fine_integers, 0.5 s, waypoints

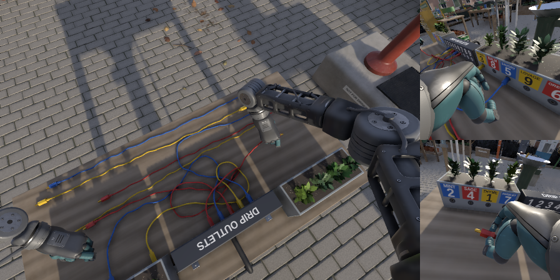R 482 -315 77, 2 -39 -92, -100 -3 -1, 3, tips 17 33 106, 18 58 107, 6 44 63, -10 43 56. L 206 377 102, -39 7 -92, 19 98 -1, 15, tips 17 -26 106, 17 -68 108, 6 -44 74, -10 -40 66. Base. Camera 217 -11 793, 39 -8 -92, -19 -98 0
48233,-31520,7672,20372,-19767,4243,309,1747,3322,10626,1836,5846,10710,614,4417,6310,-994,4262,5610,20621,37700,10182,-2647,-27222,-430,1465,1711,-2614,10627,1717,-6765,10757,640,-4391,7407,-989,-4019,6600,0,0,0

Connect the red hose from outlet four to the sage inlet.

46310,-35729,7442,12860,-24766,2592,0,1854,4004,10237,1957,5161,10388,615,4420,6300,-992,4265,5601,26646,42566,8369,-11275,-25109,-2157,1465,1719,-2607,10628,1716,-6743,10752,639,-4411,7346,-991,-4018,6610,11,3,-3
